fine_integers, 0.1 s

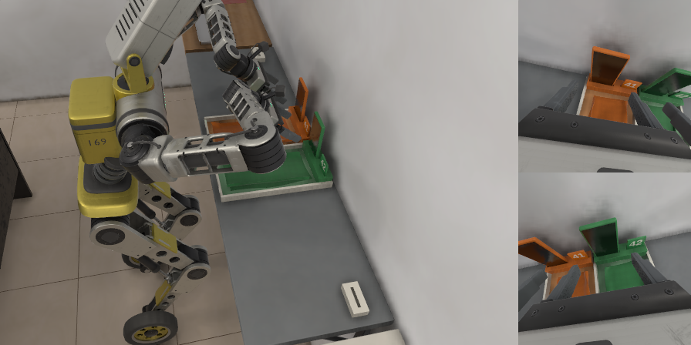R 458 -65 996, 78 1 -63, 0 -100 -1, 92. L 463 107 997, 78 0 -63, 0 -100 0, 91. Base. Camera 106 -987 1845, 19 65 -73, 97 -22 6
45830,-6494,99615,-28300,-22,-13446,9230,46304,10656,99697,28340,-30,13530,9148,0,0,0

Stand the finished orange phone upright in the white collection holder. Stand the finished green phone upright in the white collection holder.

44873,-6475,100257,-28621,-40,-12833,9230,45255,10677,100356,28626,-4,12886,9148,4,-7,-5
